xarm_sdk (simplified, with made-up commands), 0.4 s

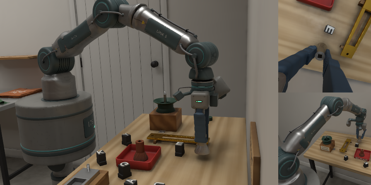R 643 -381 944, -1 0 -100, 24 97 0, 25. Camera 571 -1199 1255, -14 97 -20, 99 13 -6
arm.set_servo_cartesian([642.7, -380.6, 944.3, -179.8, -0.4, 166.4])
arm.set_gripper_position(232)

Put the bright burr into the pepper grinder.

arm.set_servo_cartesian([616.7, -314.9, 1010.0, -179.8, -0.3, 145.8])
arm.set_gripper_position(1)
